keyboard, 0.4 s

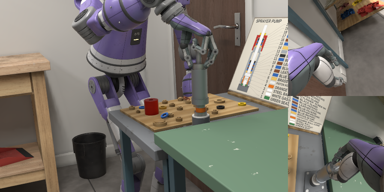R 139 150 1023, 1 100 0, 98 -1 -22, 27, tips 15 27 124, 23 69 126, 6 68 126, -10 43 56. L 271 687 1701, 0 100 0, -61 0 79, 34, tips 15 -22 124, 21 -72 125, 4 -71 126, -12 -72 122. Base. Camera 1121, -2 22 97, 100 7 0

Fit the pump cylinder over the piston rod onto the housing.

R> f10 x15
